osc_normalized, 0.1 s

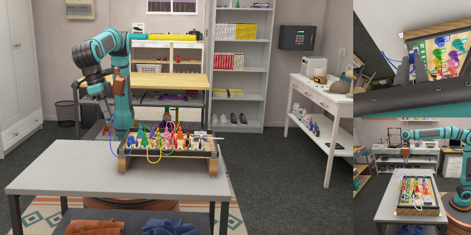R 638 308 216, -11 27 -96, -91 -41 0, 12. Camera 1610 1023 568, -87 -39 -29, -42 91 2

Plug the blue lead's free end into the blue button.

[-0.140, 0.024, -0.004, 0.143, 0.060, -0.004, 1.00]
